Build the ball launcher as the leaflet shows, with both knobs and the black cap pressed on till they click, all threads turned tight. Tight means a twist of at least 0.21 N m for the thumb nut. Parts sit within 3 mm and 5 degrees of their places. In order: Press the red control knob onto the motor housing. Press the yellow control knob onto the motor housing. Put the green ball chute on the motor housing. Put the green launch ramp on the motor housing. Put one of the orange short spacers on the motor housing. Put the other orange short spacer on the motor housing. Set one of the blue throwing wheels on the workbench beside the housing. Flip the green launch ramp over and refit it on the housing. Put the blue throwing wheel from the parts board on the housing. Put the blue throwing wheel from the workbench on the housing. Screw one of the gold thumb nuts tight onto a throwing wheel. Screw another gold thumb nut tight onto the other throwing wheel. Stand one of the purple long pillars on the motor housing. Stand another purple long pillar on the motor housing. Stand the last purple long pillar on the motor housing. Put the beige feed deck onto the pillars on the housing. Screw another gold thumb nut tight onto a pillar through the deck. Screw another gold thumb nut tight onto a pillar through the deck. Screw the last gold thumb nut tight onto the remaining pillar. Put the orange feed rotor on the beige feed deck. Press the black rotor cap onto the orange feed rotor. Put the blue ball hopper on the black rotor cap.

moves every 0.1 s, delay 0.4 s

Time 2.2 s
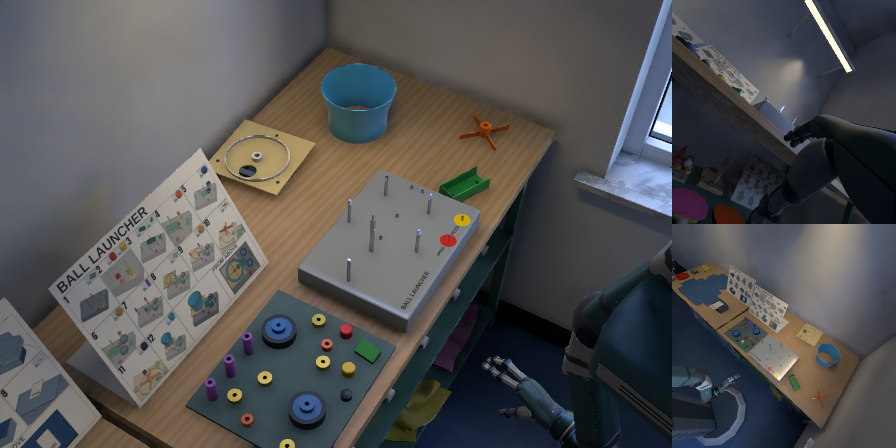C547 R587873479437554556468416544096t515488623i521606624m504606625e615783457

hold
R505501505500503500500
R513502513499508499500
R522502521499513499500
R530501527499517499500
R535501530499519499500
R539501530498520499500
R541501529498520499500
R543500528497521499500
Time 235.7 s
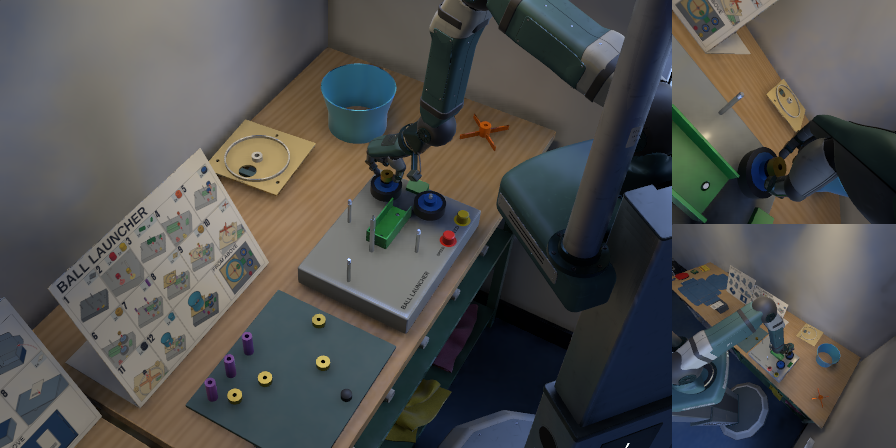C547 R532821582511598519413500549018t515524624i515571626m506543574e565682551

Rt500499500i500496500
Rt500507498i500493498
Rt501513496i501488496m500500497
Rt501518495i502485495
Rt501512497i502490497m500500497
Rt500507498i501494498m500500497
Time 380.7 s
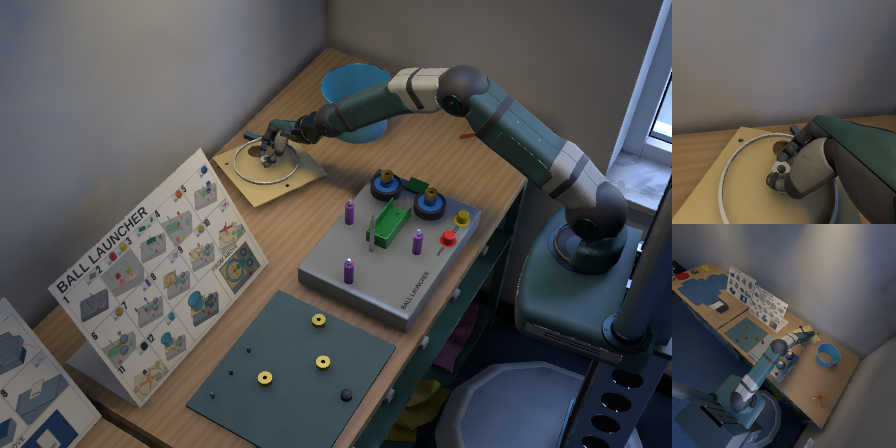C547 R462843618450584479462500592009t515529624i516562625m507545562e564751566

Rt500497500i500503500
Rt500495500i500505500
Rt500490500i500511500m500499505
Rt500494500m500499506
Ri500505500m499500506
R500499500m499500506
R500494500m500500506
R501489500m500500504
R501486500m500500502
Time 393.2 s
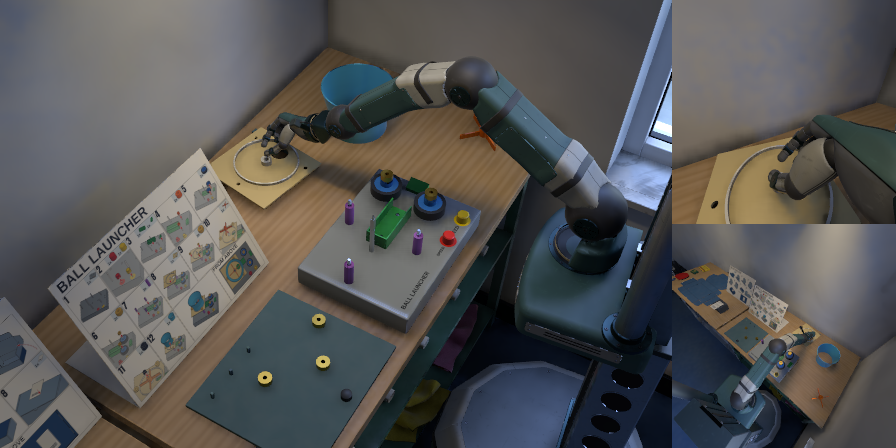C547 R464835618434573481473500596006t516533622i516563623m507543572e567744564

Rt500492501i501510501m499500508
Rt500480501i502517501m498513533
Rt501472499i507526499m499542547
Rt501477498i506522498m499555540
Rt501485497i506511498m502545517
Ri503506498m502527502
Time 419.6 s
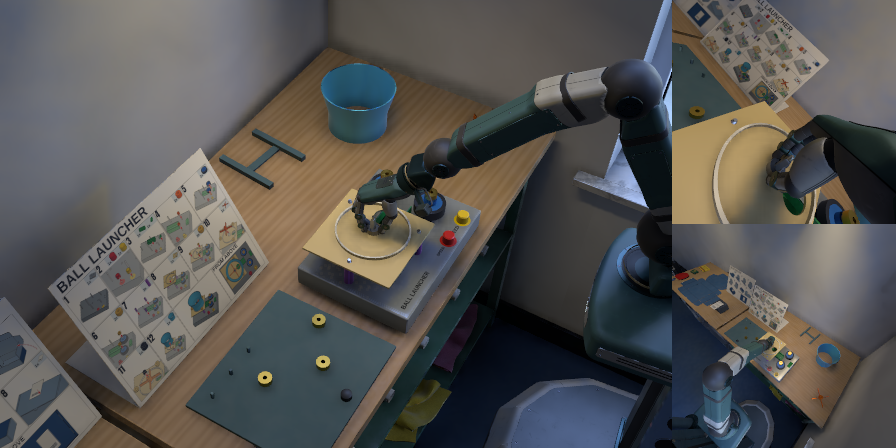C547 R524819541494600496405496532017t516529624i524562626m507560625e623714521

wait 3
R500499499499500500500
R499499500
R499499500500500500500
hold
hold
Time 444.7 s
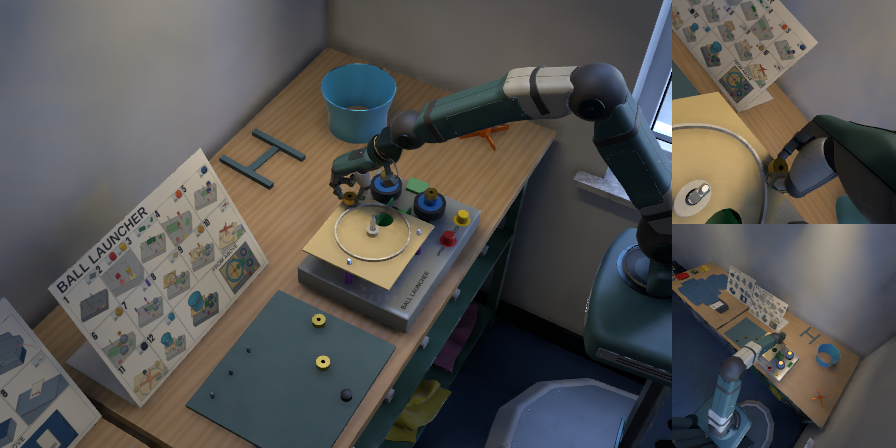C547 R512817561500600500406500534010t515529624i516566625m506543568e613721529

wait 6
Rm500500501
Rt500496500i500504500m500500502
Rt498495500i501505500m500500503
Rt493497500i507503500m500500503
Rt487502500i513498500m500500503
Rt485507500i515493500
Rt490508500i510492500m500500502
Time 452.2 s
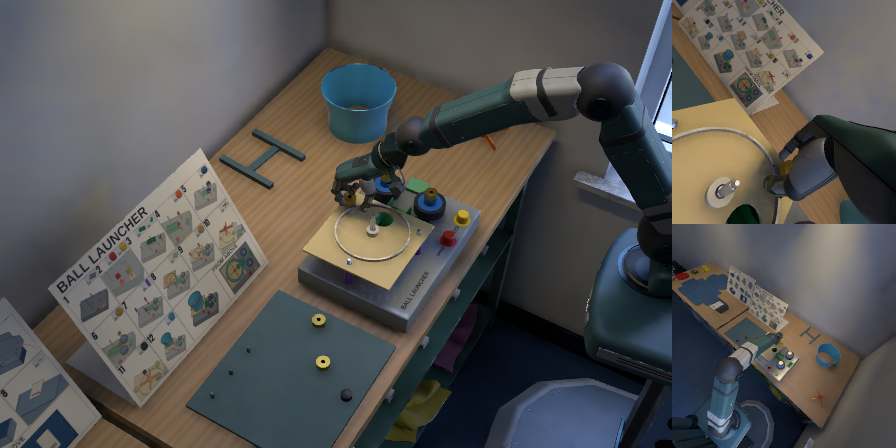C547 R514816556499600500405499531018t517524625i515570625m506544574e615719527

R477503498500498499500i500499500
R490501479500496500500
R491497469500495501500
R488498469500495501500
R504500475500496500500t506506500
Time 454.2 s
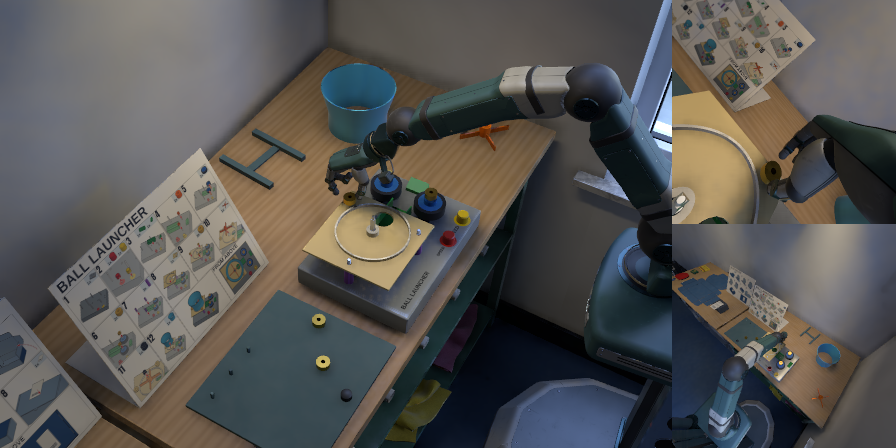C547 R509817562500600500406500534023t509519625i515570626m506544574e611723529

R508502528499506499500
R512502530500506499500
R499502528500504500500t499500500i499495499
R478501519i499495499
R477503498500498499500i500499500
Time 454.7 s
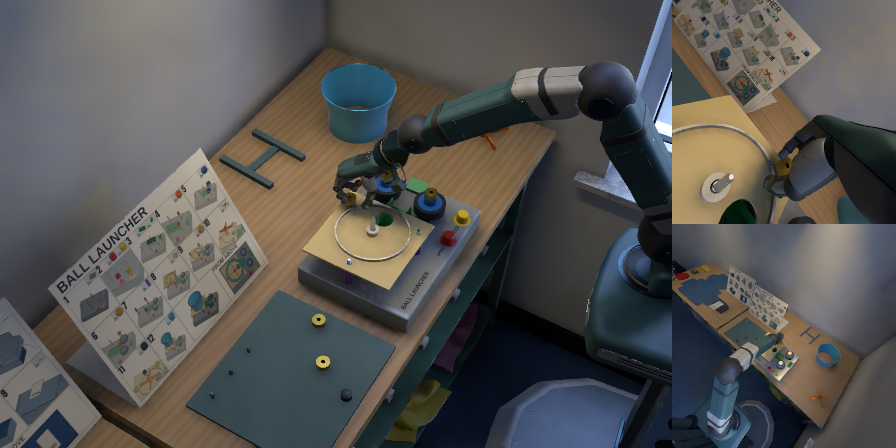C547 R514817558499600500406499533018t516524625i516571626m506544574e615719527

R489501479500496500500
R491498469500494501500
R488498469500494501500t505501500
R504499475500496500500t508505500
R524499486500499500500t505506499
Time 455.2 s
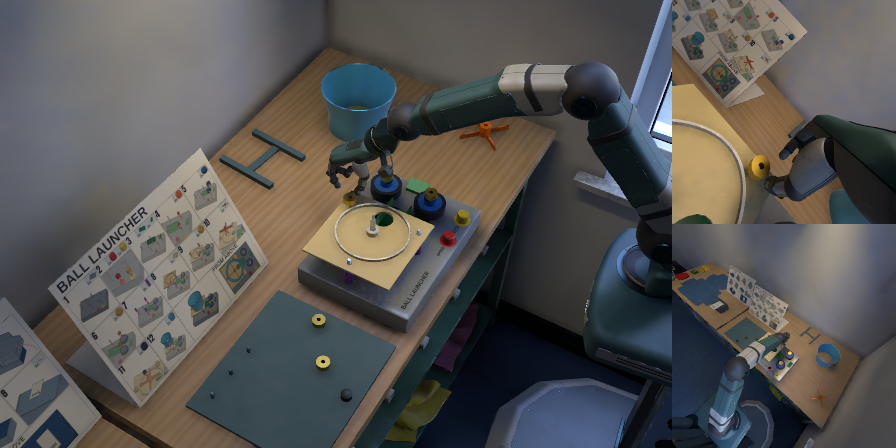C547 R510818568500600500407500537018t515524625i515570625m506544574e611723531

R524498504500502500500t501502500
R510499520500505500500t499500500
R508502528499506499500
R513502530500506499500
R499502528500504499500i499495499
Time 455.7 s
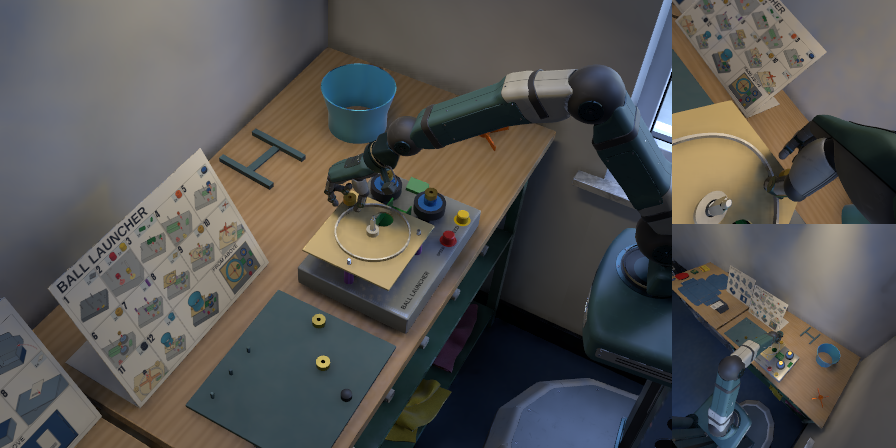C547 R512817555500600500405500530018t516524625i515570626m506544574e614720527

R478501519
R477502497500498500500
R489501478500496500500
R491498470500494501500i500501500
R484499471500494501500
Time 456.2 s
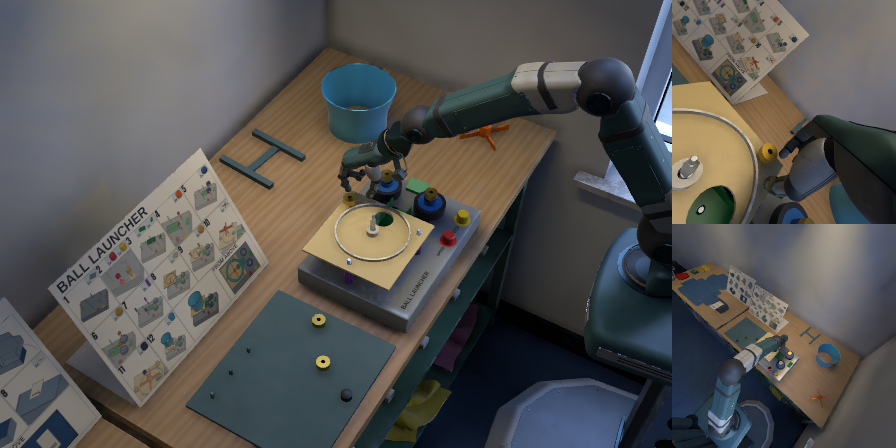C547 R516817567499600500408499538018t516524624i515571626m506544574e615720530

R485501482t506506499
R493501493t504507499
Rt501502500i500499500
R500499499500500500500t499500500
hold
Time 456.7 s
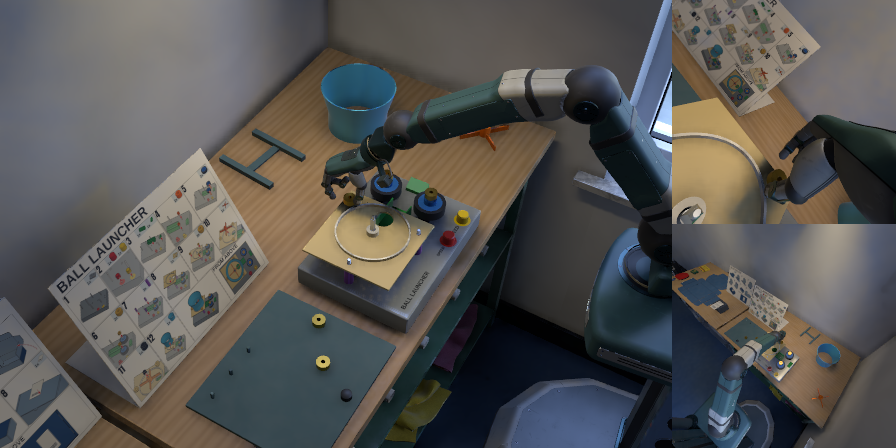C547 R507817559500600500405500532023t513519625i515570625m506544574e610723529

hold
R515499497
R527498496
R525498506500502500500
R515499519500504500500
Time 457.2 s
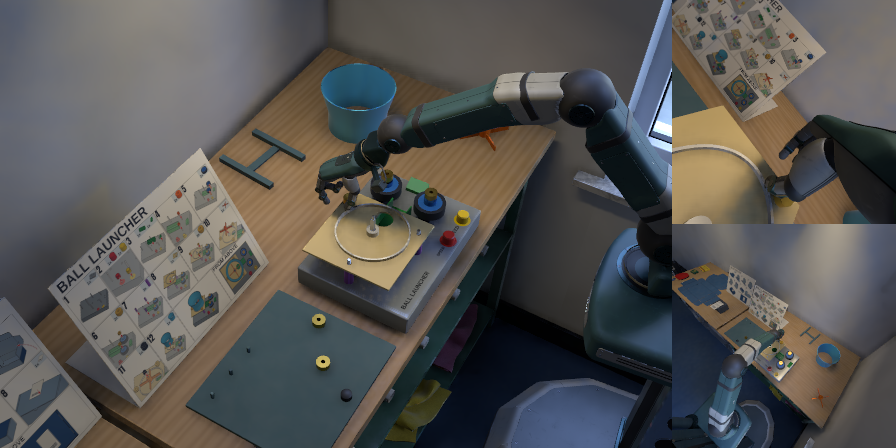C547 R505817557500600500405500531017t515524624i515570625m506544574e609724528

R513502525500505499500
R517502524500505499500
R504503521499504499500
R484503514
R479502498500498500500
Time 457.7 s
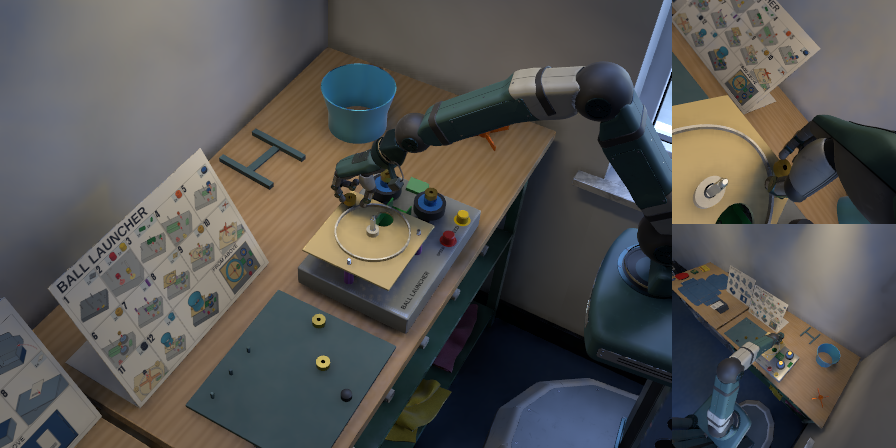C547 R514816559499600500406499533018t515524624i516570625m506544574e614720528

R486501482501496500500
R486499475500495500500
R482499475500495500500
R497499481t504503500
R517499488t503505500
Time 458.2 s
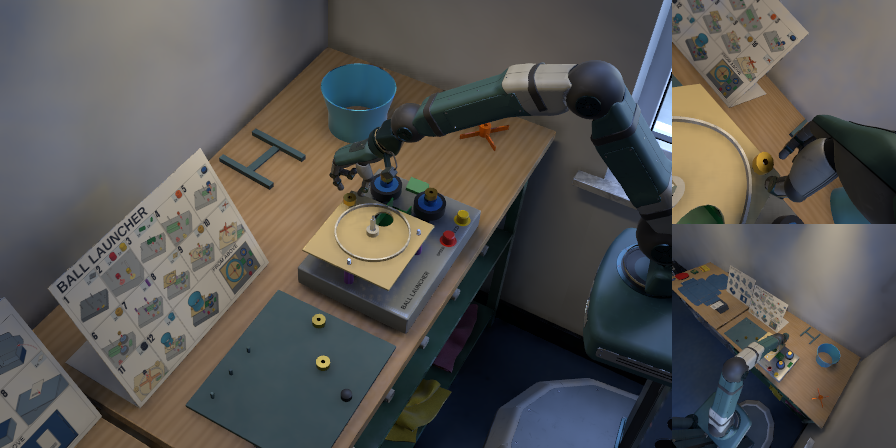C547 R512818566500600500407500537018t515524624i515570625m506544574e612722531

R523498504500502501500t501501500
R515499517500504500500
R513501524500505499500
R517502524500505499500
R504503521
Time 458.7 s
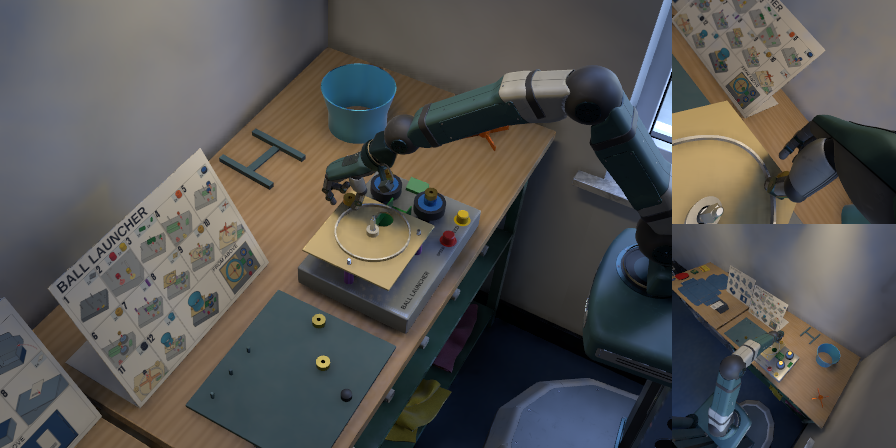C547 R510817556500600500405500531018t515524624i515570625m506544574e612721527

R484503514
R479502498500498499500
R486501482500496500500
R486499475500495501500
R482499475500495501500
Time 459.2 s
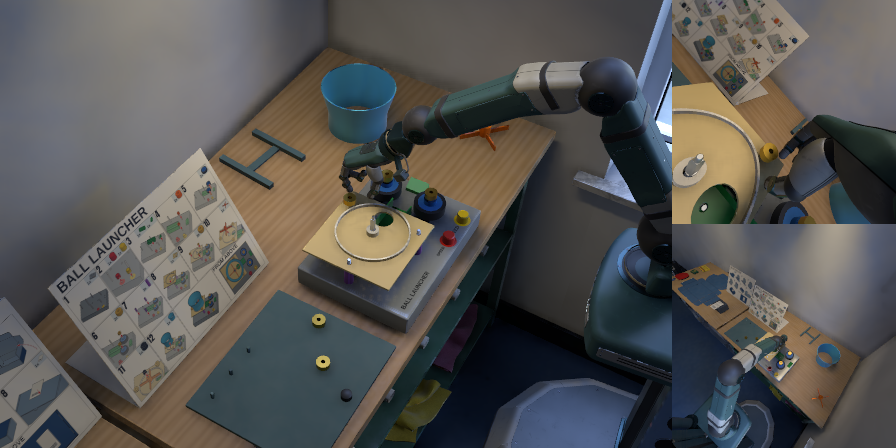C547 R517817566499600500407499538018t516524624i515570625m506544574e615720530

R497500481500497500500t502503500
R518500489t501504500
R523498504500502500500
R515499517500504500500
R513501524500505500500
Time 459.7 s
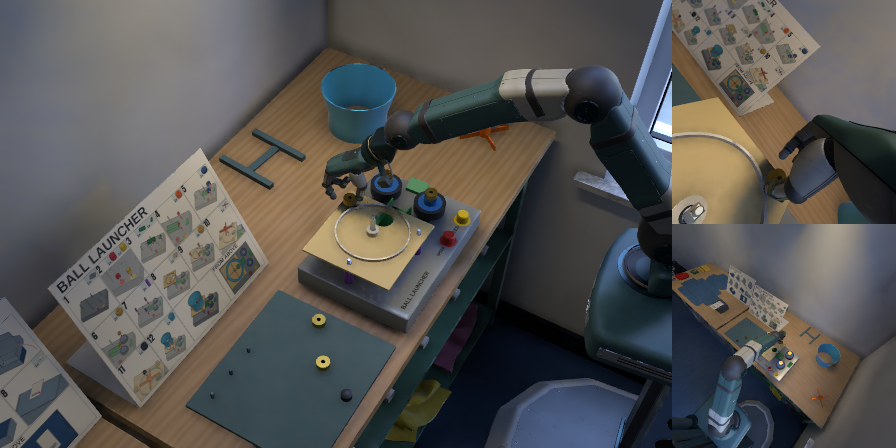C547 R508817559500600500405500532021t514520625i515570625m506544574e610723529

R517502524500505499500
R504503521499504499500t500499500
R484503514
R479502498500498500500
R486500483501496500500
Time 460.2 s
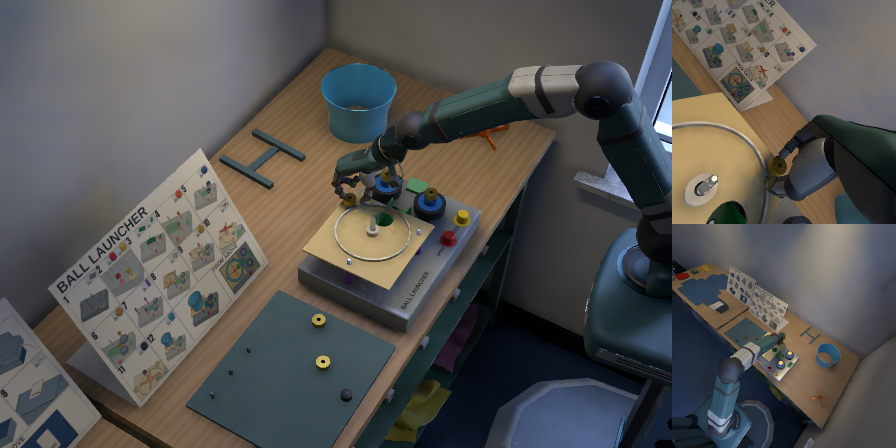C547 R514817561499600500406499535018t515524625i516572625m506544574e615719528

R486499475500494500500
R482499475500495500500
R497500481500497500500t502503499
R518500489t501504499
R523498504500502501500
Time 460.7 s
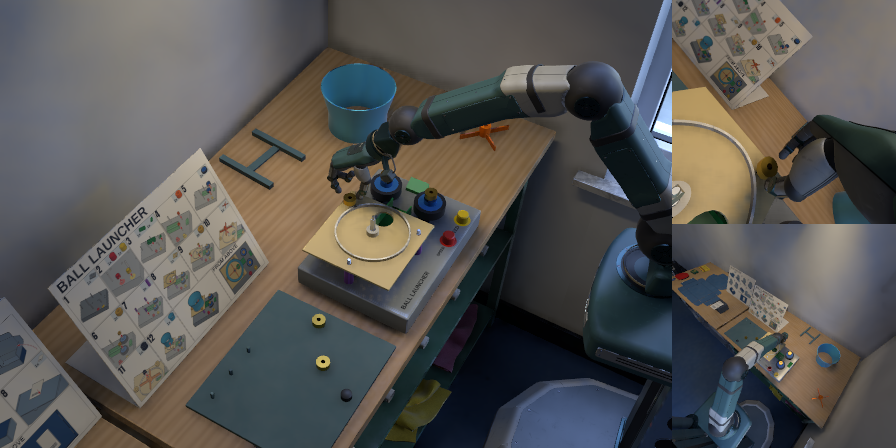C547 R511818564500600500407500536019t514522625i515570625m506544574e612722530

R515499517500504500500
R513501524500505500500t500500501
R517502523500505499500
R504503521
R484504515
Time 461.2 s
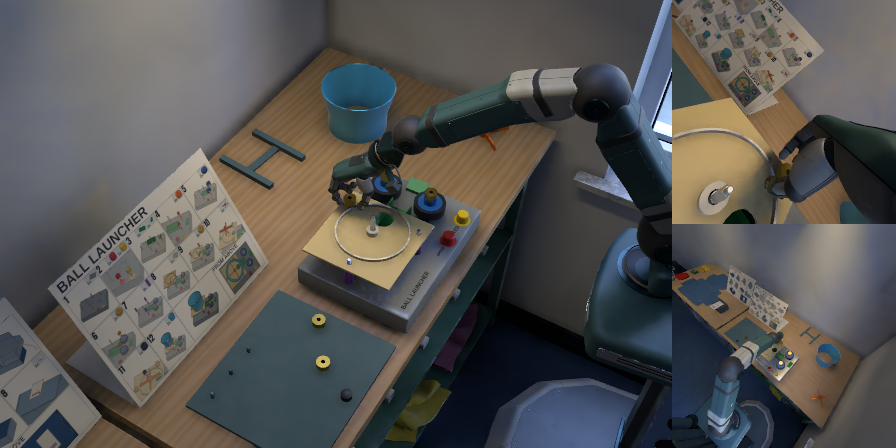C547 R513817557499600500405499532018t515524624i515570625m506544574e614720527

R478502499500499500500
R486500482500496500500
R487498474500495500500
R482499475500495500500t501501499
R492501484t502503499
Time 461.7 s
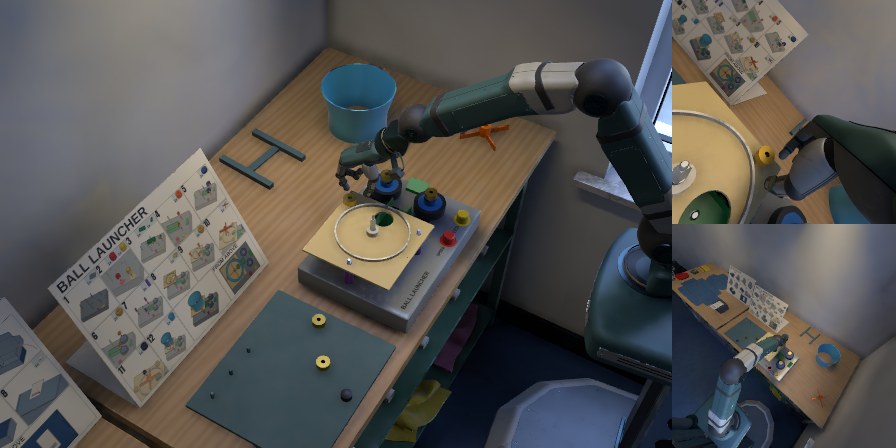C547 R514817567500600500407500538018t515524625i515570625m506544574e613721531

R510501494t501503499
R517499507500502501500t500501500
R512500515500503500500
R505502513500503500500t500499500
R502502506
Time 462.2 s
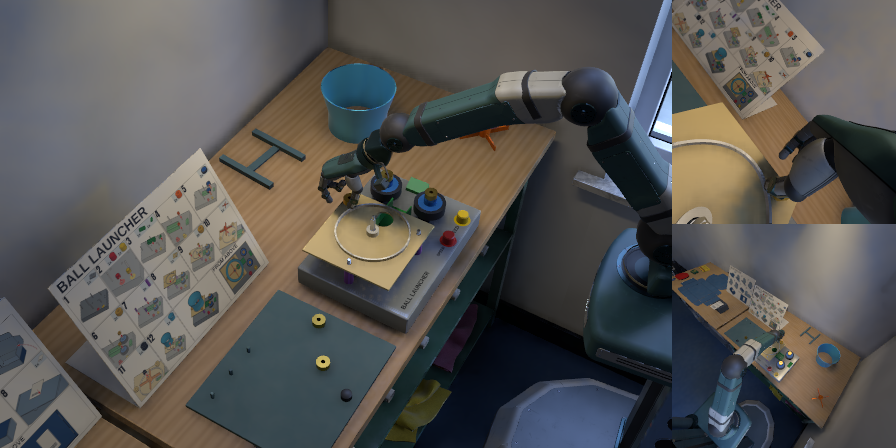C547 R507818557500600500405500531018t515524624i515570625m506544574e610723528

hold
hold
hold
R500491500t500494500i500506500
R500482500
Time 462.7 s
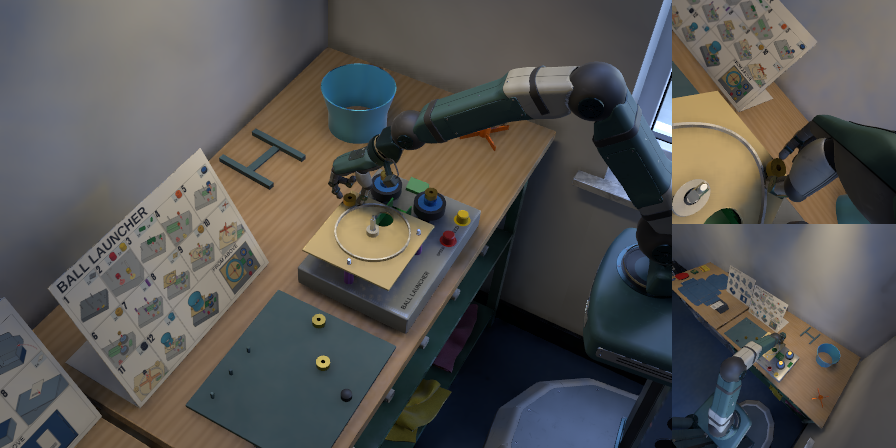C547 R512818561499600500406499534018t515524624i515570625m506544574e613721529

R499477500
R499480501
R500491500
R500501500
R500504500
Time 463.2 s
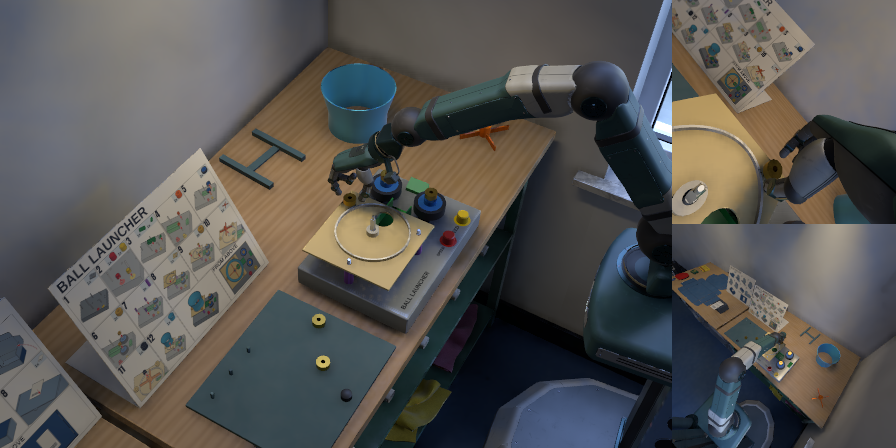C547 R512815562499600500406499534024t515520624i515574625m506544574e614720528

hold
R500501500
hold
hold
hold
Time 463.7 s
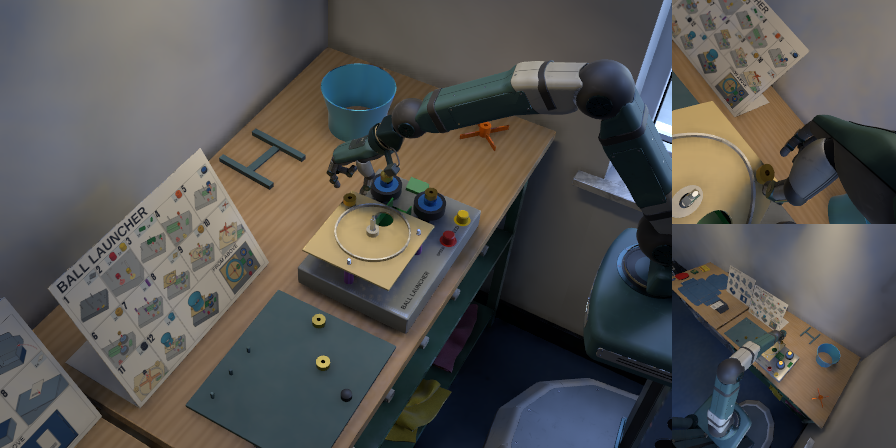C547 R512811562500600500406500534027t515518624i515576625m506544574e615719528

R500503501t500505500i500495500
R500507501
R500511501500500499500t500501500i500498500
R500513500t501507499i501494499m500500499
R500513500t500502500i500499500m500499500
R500510500t500506499i500494499m500500499
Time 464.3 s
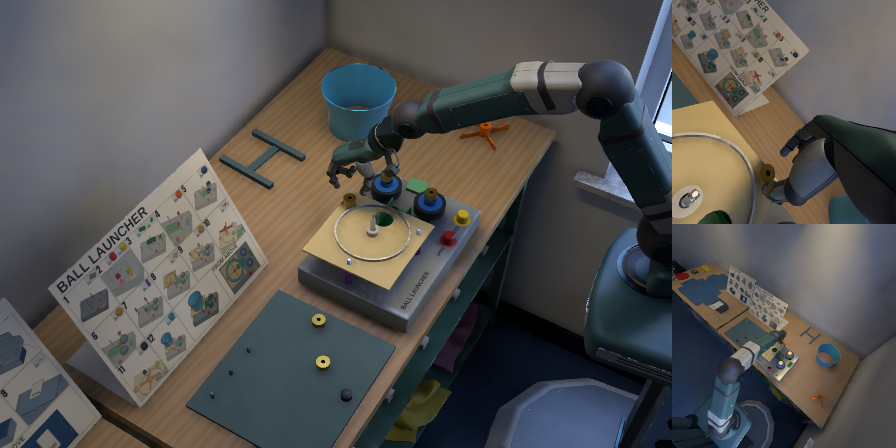C547 R512811562499600500406499534026t515519624i515575625m506544574e615720528

R500507500t499498500i499502500m500500501
R500504500
R500502500t500497501i500503501
Rt500499501
hold
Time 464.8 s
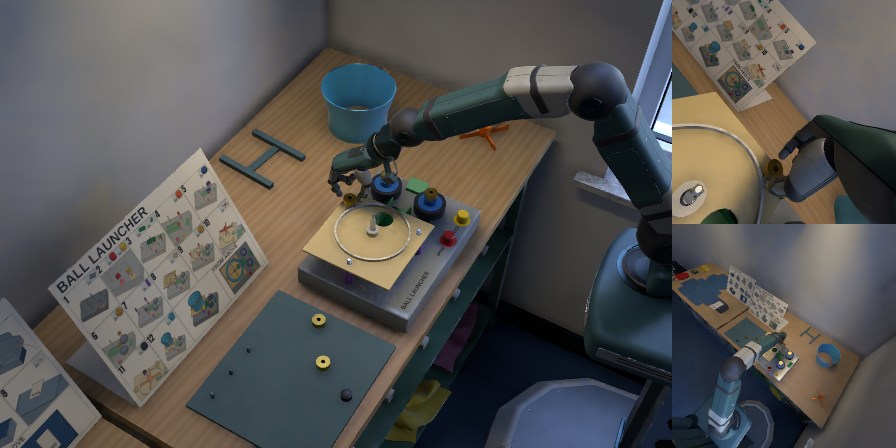C547 R512817562500600500406500534016t515525624i516569625m507543574e613721529

Ri500499500
R500500500501499500500
R500500500504495499500
R500500499507490498500
R499500498509487498500
R499501498510486498500
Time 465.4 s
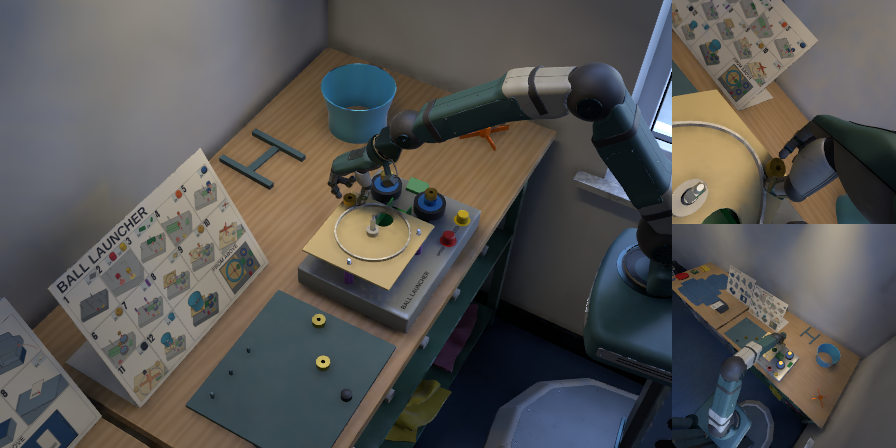C547 R512818562500600500406500534019t515523625i515571626m507544575e612722529

R500502498510486498500
R500503498510487498500
R500502499506491499500
hold
hold
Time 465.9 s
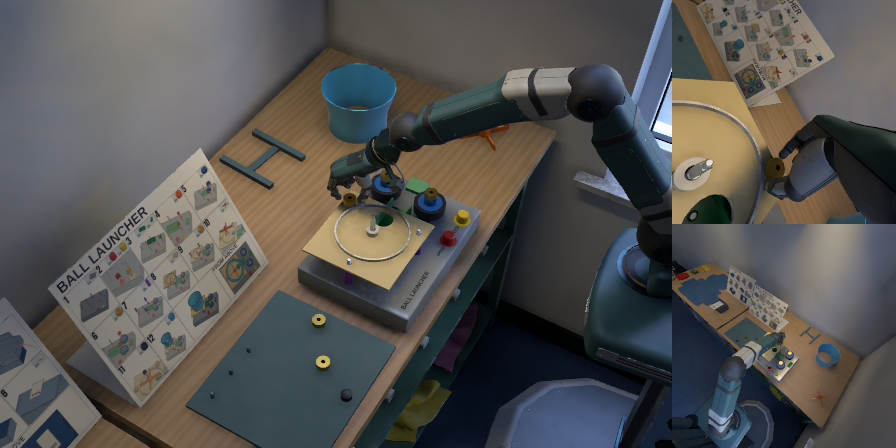C547 R512818562502599514401500515019t515523625i515570626m507544575e612722529

Rt500506500i499495500
hold
Rt500506500i500494500
R500500500t500501500i501494500
Ri501494500
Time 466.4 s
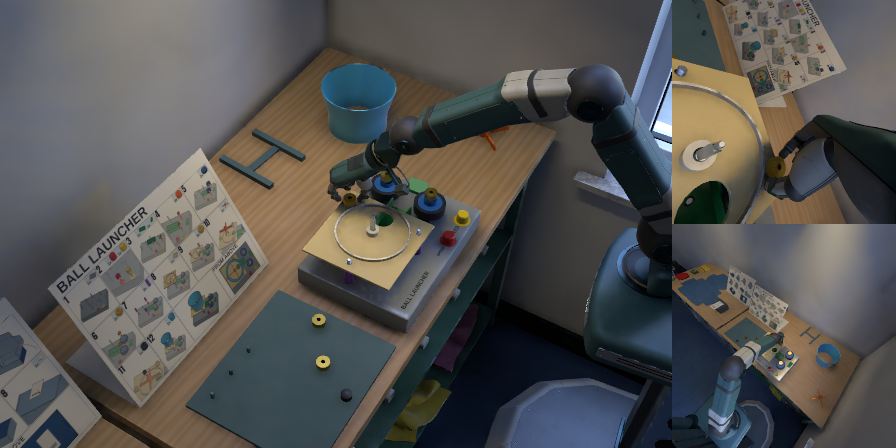C547 R512819562502598521400500505019t515523625i515570626m507544575e612722528

Rt501507498i501494498m500500499
R500500500500500500500t501514496i501489496m500500497
Rt502519494i502485494
Rt502518495m500500497
Rm500500497
Rm500500497
Rm500500497
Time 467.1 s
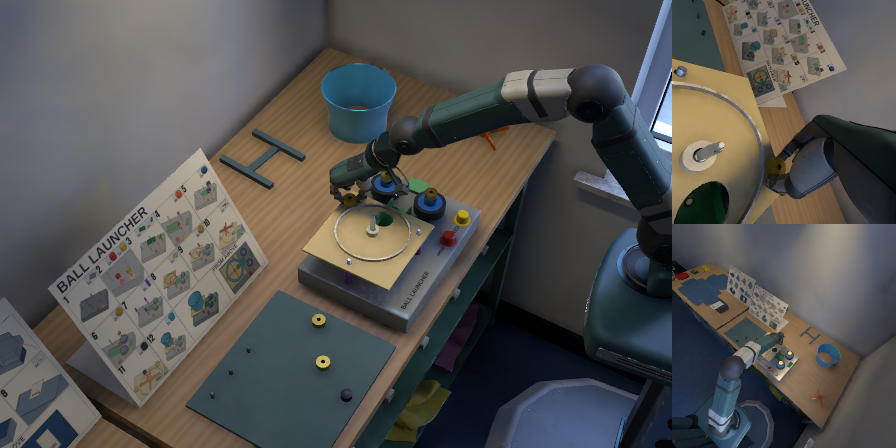C547 R512819562502598521400500505011t515528624i515563625m507544573e612722528

hold
Rm500500497
hold
Rm500500497
hold
Rm500500497
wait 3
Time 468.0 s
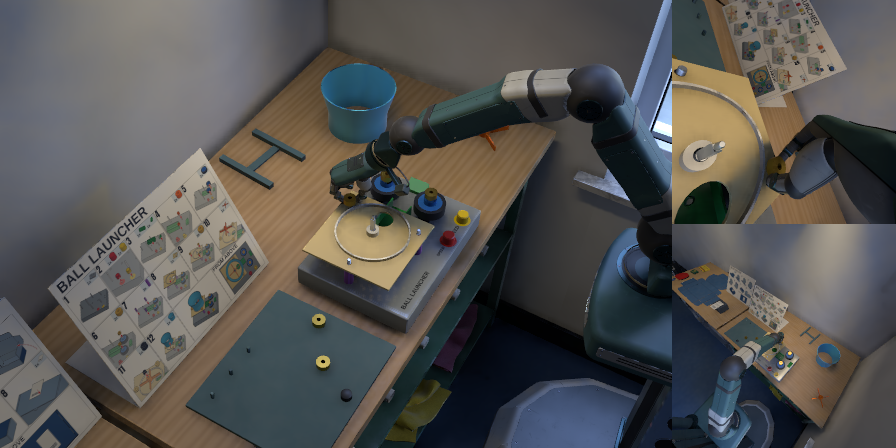C547 R512819562502598521400500505011t515528624i515563625m507544565e612722528

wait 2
Rt501509498i502492498m500500501
Rt500496500i500504500m500500502
Rt498495500i501505500m500500503
Rt493497500i506503500m500500503
Rt487502500i512498500m500500503
Rt486507500i514494500
Rt490508500i509492500
Rt499511500i501490499m500500501
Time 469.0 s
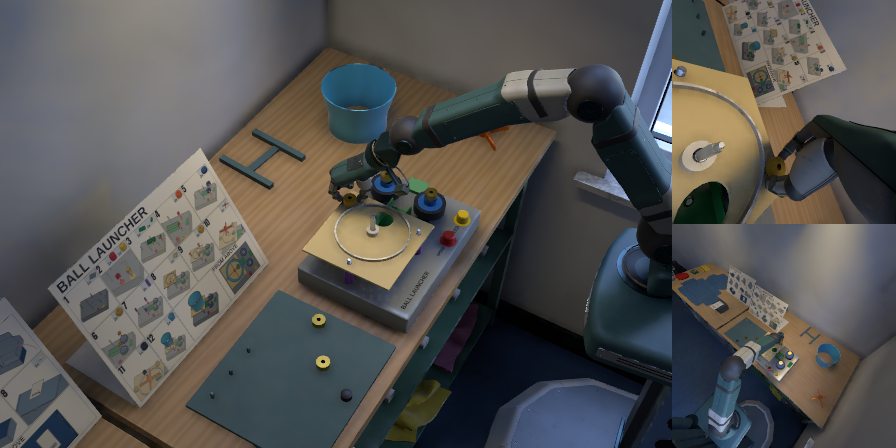C547 R512819562501598521400500505016t514524625i516567625m507544565e612722528

Rt508514499i494486497
Rt513516497i492484494m500500501
Rt514510499i493487495
Rt514509499m500500501
Rt514510498i493488495
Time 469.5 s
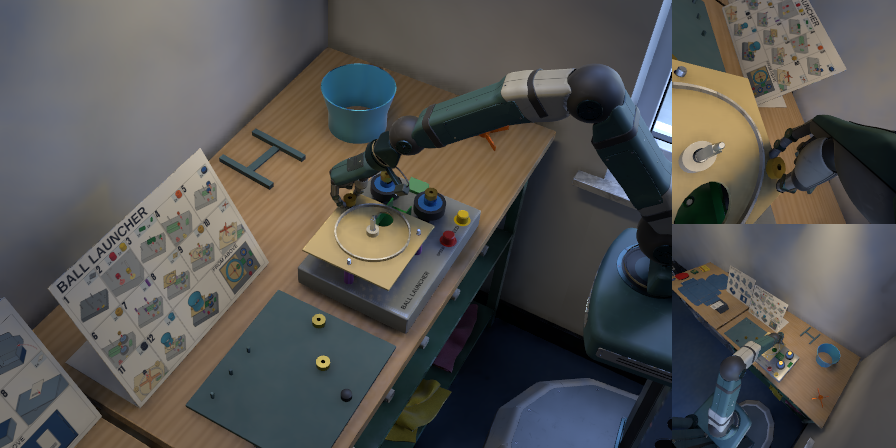C547 R512819562501598521400500505003t500533625i530558625m507544568e612722528

Rt514512497i493487494
Rt515513496i493487494
Rt515514495i494486493
Rt515515495i495486494
Ri496485494m500500501
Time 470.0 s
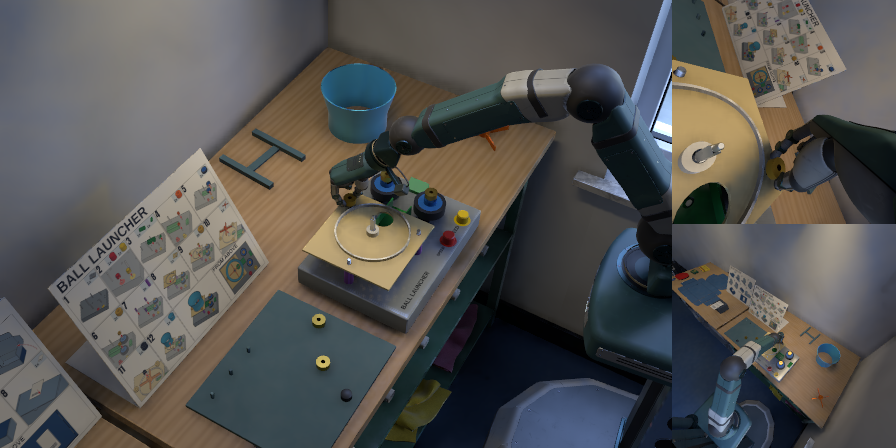C547 R511819562501598521400500505005t503532625i527559626m507544569e612722528

Rt513517495
Rt508498500i496502499
Rt507495500i497505499
Ri498505500
Rt498498500i504503500
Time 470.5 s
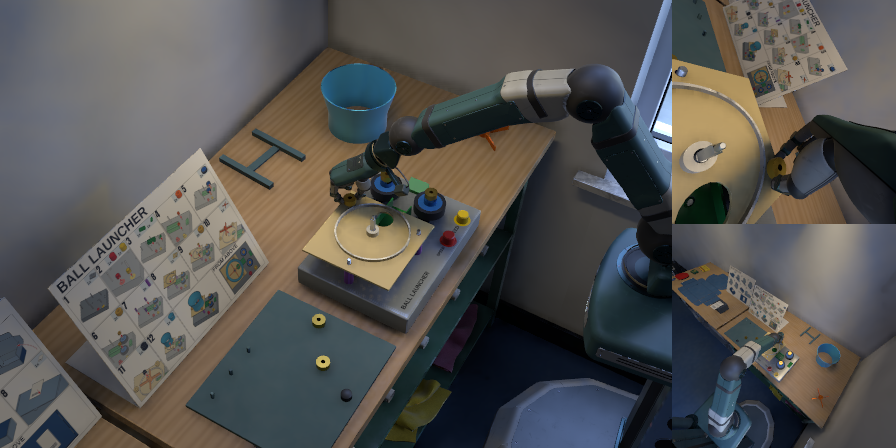C547 R511819562502598521400500505009t508529624i519562625m507544570e612722528

Rt490501500i510499500
Rt486505500i514495500
Rt487508500i512493500
Rt495509500i504491499
Rt505513500i496488498
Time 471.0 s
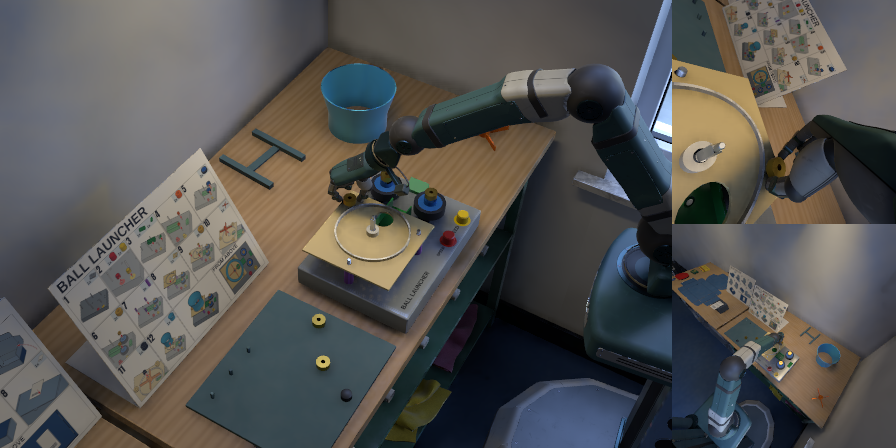C547 R512819562501598521400500505017t513524624i518567625m507544570e612722528

Rt512516498i492484495
Rt515510499i493487496
Ri493487495
hold
Rt515511497i493487494
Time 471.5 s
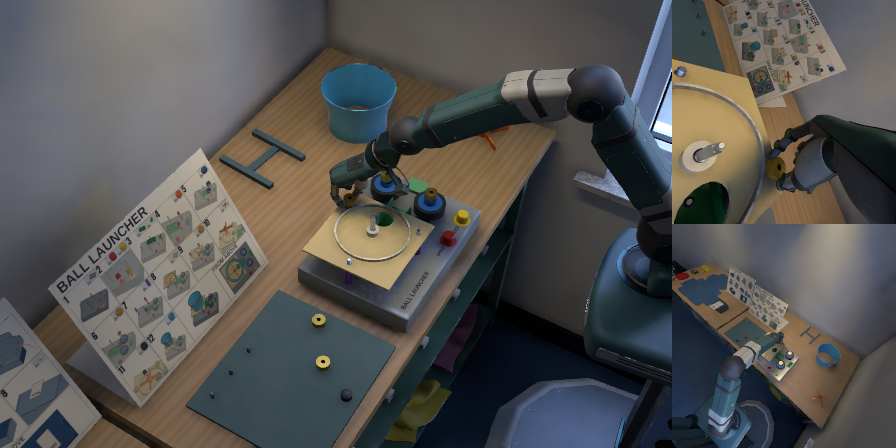C547 R512819562501598521400500505002t501534625i529558625m507544570e612722528

Rt516512497i493487494
Rt516513496i492487494
Rt516514496
Rt516515495i495486494
hold
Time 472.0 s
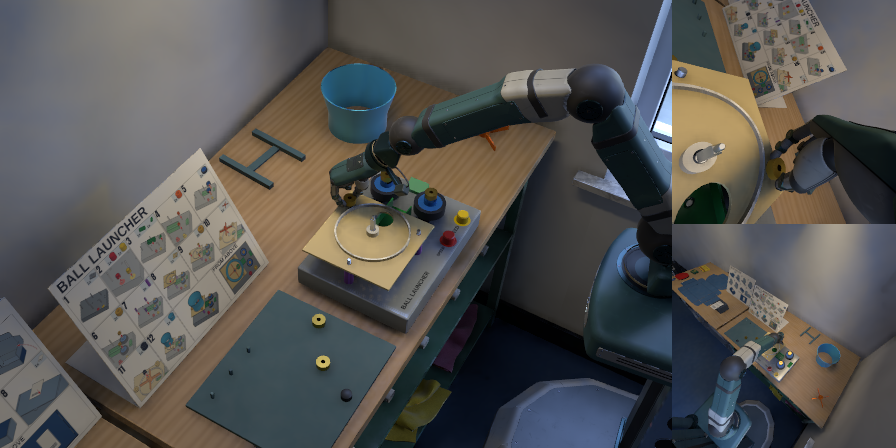C547 R511819562501598521400500505004t502532624i527559625m507544570e612722528

Rt512498501i496502500
R502499502t511496501i497504500
Rt509494501i499506500
Rt503497500i502504500
Rt494500500i508501500
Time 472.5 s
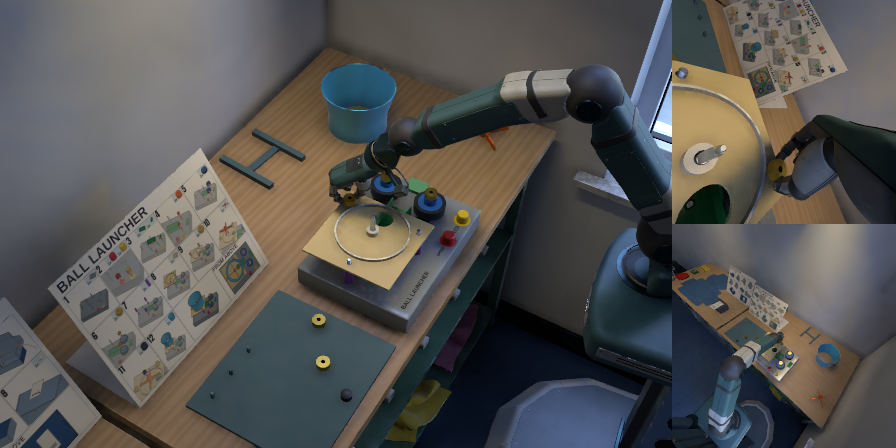C547 R511819562501598521400500505009t505529623i517562625m507544570e612722528

Rt487504500i512496500
Rt486507500i513493500
Rt492508500i508492500
Rt501511499i500490498
Rt510515499i493486496
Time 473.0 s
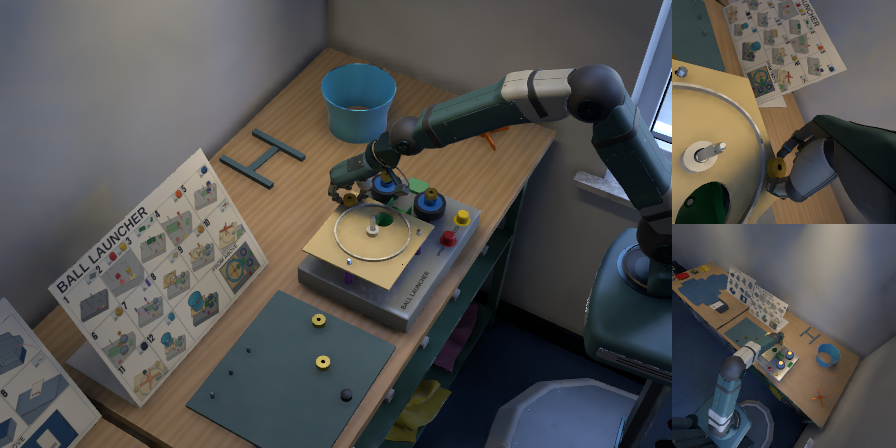C547 R512819562501598521400500505017t510524625i521567625m507544570e612722528

Rt512516498i491484494
Rt514510499i493487495
Ri494488495
Rt514511498i493487495
Rt515512497i493487494
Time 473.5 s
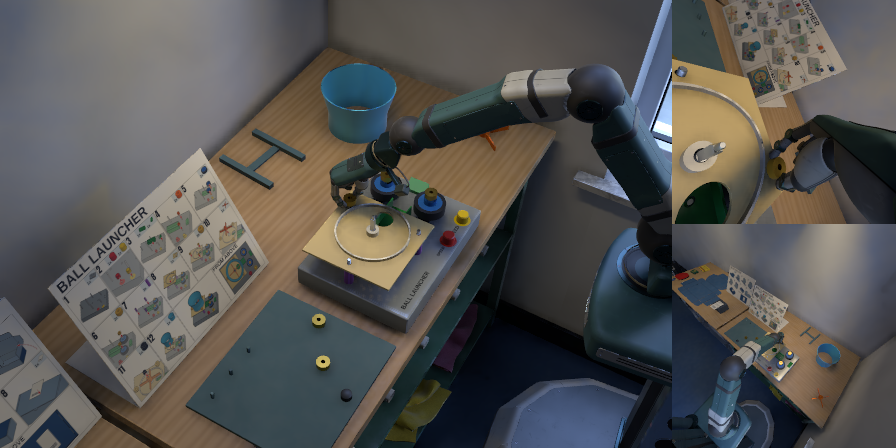C547 R512819562501598521400500505003t502533625i529558625m507544570e612722528

Rt515513496i493487494
Rt517514496
Rt517515495i495487494
Rt518516496
Ri497486495
Rt513512497i498490496
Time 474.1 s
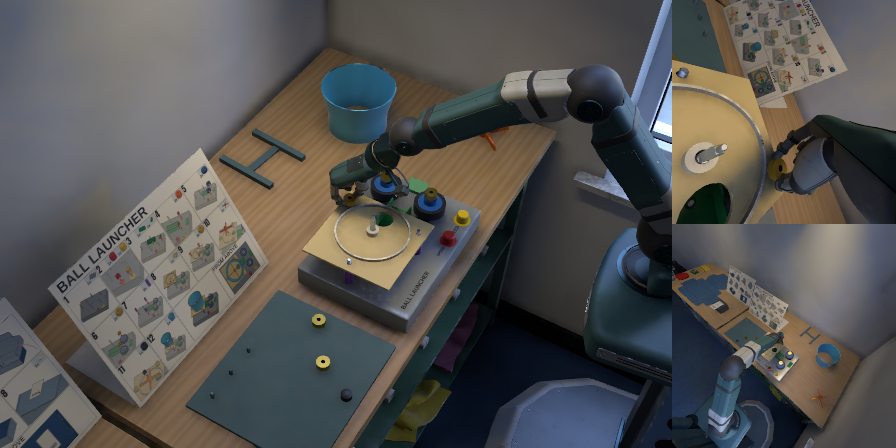C547 R511819561501598521400500505005t502531624i524559625m507544570e612722528

Rt513502500i498499499
Rt513495501i498507500
Rt512495501
hold
hold
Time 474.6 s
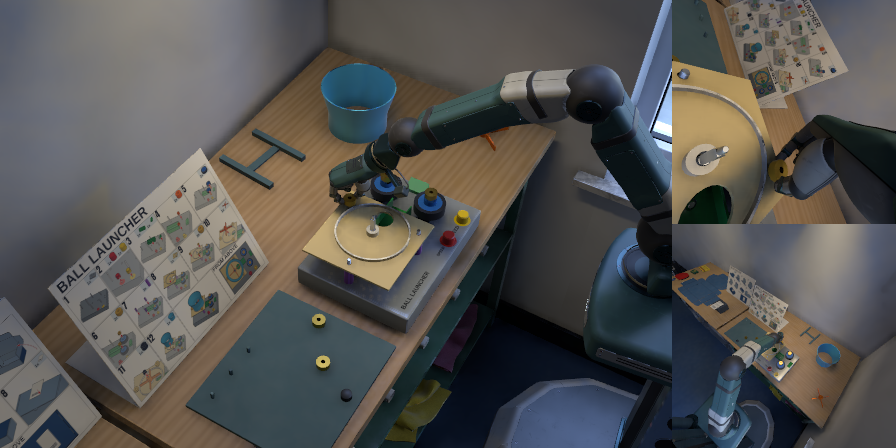C547 R511819561501598521400500505009t502529623i517561625m507544570e611722528

hold
hold
Rt500501500i500501500m500500502
Rt501501500m499500502
Rm499500502
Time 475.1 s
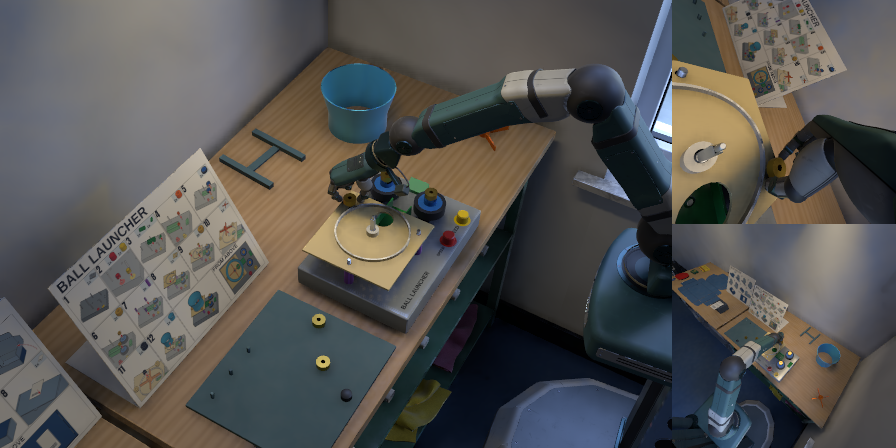C547 R512819562501598521400500505018t514523624i515568625m507544570e612722528

Rt500505500i500496500m499500503
Rt500505500i500496500
hold
Rt500499500i500496500
Rt500502500i500499500
Rt501508498i501494498m500500498
Rt501515496i501489496m500500497
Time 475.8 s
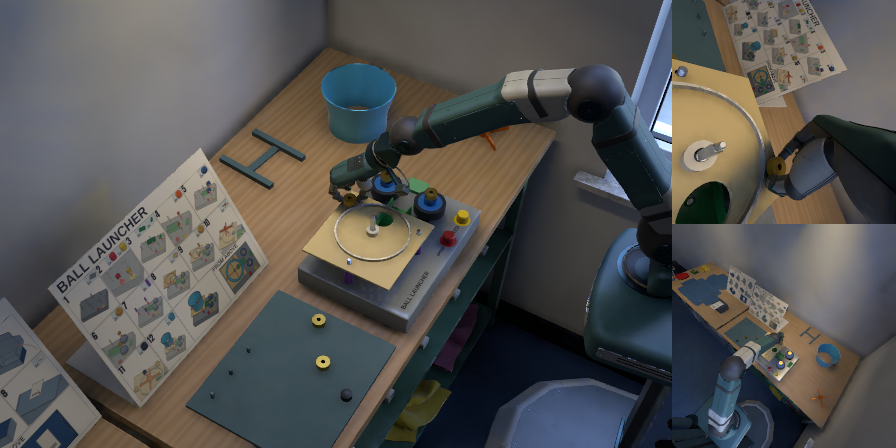C547 R512819562501598521400500505014t515526625i515566625m506544574e612722528

Rt501517495i502486496
Rt501514496i502488497m500500497
Rt500509498i501493499m500500497
Rt500507499i501495499m500500497
Rt500506499m500500497
Rm500500497
Rt500507498m500500497
Rm500500497
hold
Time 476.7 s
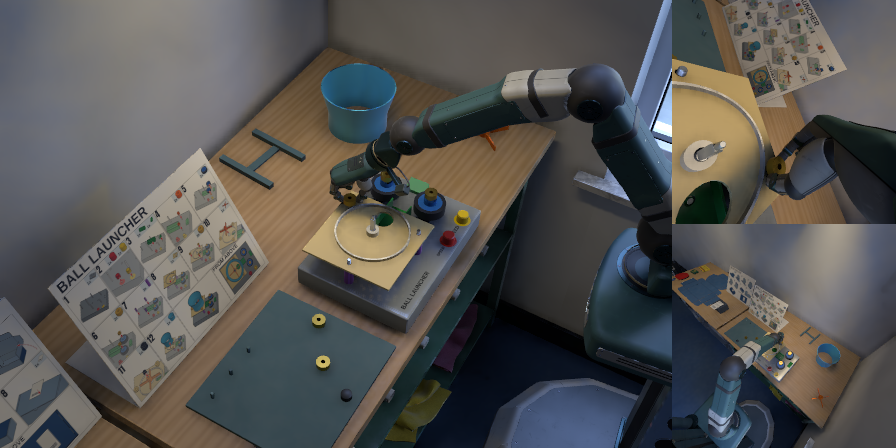C547 R512819562501598521400500505012t515527624i516564625m506544569e612722528

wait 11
Rt501511497i501489497m500500501
Rt500498500i500502500m500500502
Rt499495500i501505500m500500503
Rt494496500i506504500m500500503
Rt488501500i512500500m500500503
Rt485506500i515494500
Rt488508500i511492500m500500502
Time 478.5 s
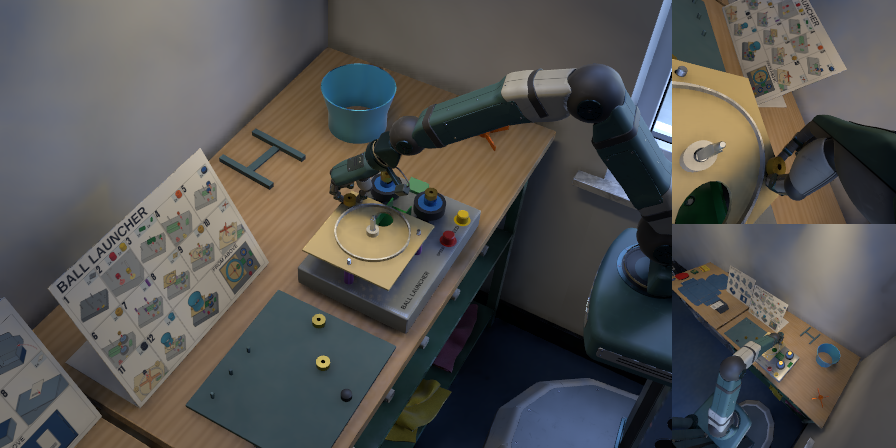C547 R512819562501598521400500505013t516527624i516564625m506544565e612722528

Rt497510500i503491499
Rt507513499i495487497
Rt512516498i491484495m500500501
Rt514510499i492488496
R500500499
